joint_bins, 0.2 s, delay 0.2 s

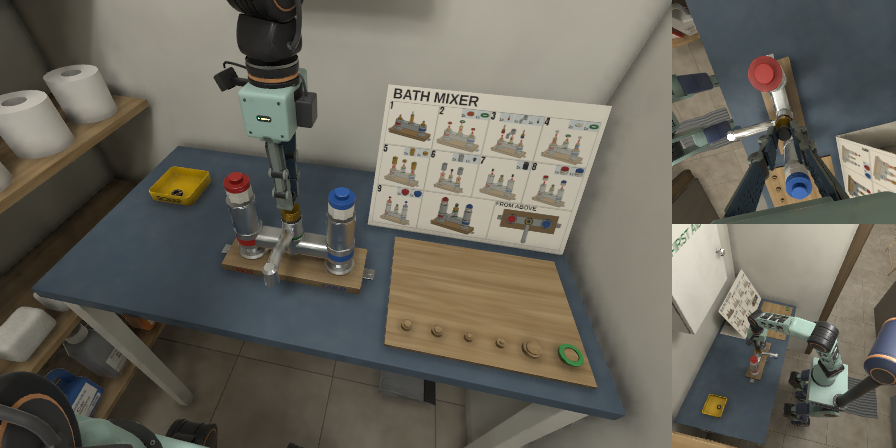R joints -38 20 -56 111 20 59 64, 446 -65 189, -1 0 -100, 100 -1 -1, 22. Torso joints 320. Base. Camera 62 -217 528, 69 12 -71, 19 -98 2

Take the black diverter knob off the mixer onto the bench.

124 123 125 124 123 135 133 1 128 128 128 128
